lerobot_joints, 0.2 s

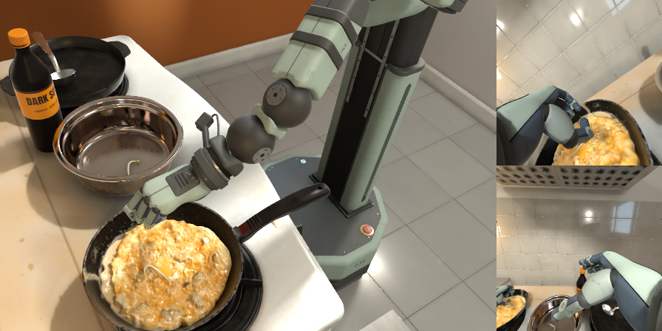R joints 144 36 69 132 53 31 40, 497 -36 391, 46 68 -57, 89 -37 28, 81, tips 13 -10 103, 18 89 104, 3 90 105, -11 90 102. L joints 113 8 -18 67 -24 14 11, 723 296 124, 36 -20 -91, -93 -14 -34, 8, tips 14 -24 90, 15 -54 91, 5 -36 62, -8 -34 55. Torso joints 736. Camera 857 721 695, -41 -56 -72, -85 52 8
{"right_j1.pos": 144.3, "right_j2.pos": 36.3, "right_j3.pos": 68.6, "right_j4.pos": 131.6, "right_j5.pos": 53.1, "right_j6.pos": 31.4, "right_j7.pos": 40.1, "right_grip.pos": 100, "right_thumb_x.pos": 12.5, "right_thumb_y.pos": -10.3, "right_thumb_z.pos": 103.3, "right_index_x.pos": 17.8, "right_index_y.pos": 89.0, "right_index_z.pos": 104.3, "right_middle_x.pos": 3.3, "right_middle_y.pos": 89.6, "right_middle_z.pos": 105.3, "right_ring_x.pos": -10.6, "right_ring_y.pos": 89.9, "right_ring_z.pos": 102.2, "left_j1.pos": 112.5, "left_j2.pos": 8.0, "left_j3.pos": -17.6, "left_j4.pos": 67.3, "left_j5.pos": -24.2, "left_j6.pos": 14.2, "left_j7.pos": 11.5, "left_grip.pos": 11, "left_thumb_x.pos": 14.5, "left_thumb_y.pos": -24.1, "left_thumb_z.pos": 89.9, "left_index_x.pos": 14.7, "left_index_y.pos": -54.1, "left_index_z.pos": 91.5, "left_middle_x.pos": 5.4, "left_middle_y.pos": -36.3, "left_middle_z.pos": 61.6, "left_ring_x.pos": -8.4, "left_ring_y.pos": -34.0, "left_ring_z.pos": 55.3, "t1.pos": 735.9}

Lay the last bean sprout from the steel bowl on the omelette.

{"right_j1.pos": 144.4, "right_j2.pos": 36.3, "right_j3.pos": 68.7, "right_j4.pos": 131.5, "right_j5.pos": 53.1, "right_j6.pos": 31.2, "right_j7.pos": 40.1, "right_grip.pos": 100, "right_thumb_x.pos": 12.5, "right_thumb_y.pos": -10.3, "right_thumb_z.pos": 103.3, "right_index_x.pos": 17.8, "right_index_y.pos": 89.0, "right_index_z.pos": 104.3, "right_middle_x.pos": 3.3, "right_middle_y.pos": 89.6, "right_middle_z.pos": 105.3, "right_ring_x.pos": -10.6, "right_ring_y.pos": 89.9, "right_ring_z.pos": 102.2, "left_j1.pos": 115.0, "left_j2.pos": 2.4, "left_j3.pos": -18.7, "left_j4.pos": 74.3, "left_j5.pos": -26.2, "left_j6.pos": 21.8, "left_j7.pos": 7.2, "left_grip.pos": 11, "left_thumb_x.pos": 14.5, "left_thumb_y.pos": -24.0, "left_thumb_z.pos": 89.9, "left_index_x.pos": 14.8, "left_index_y.pos": -53.9, "left_index_z.pos": 91.4, "left_middle_x.pos": 5.4, "left_middle_y.pos": -36.3, "left_middle_z.pos": 61.3, "left_ring_x.pos": -8.4, "left_ring_y.pos": -34.0, "left_ring_z.pos": 54.9, "t1.pos": 734.9}
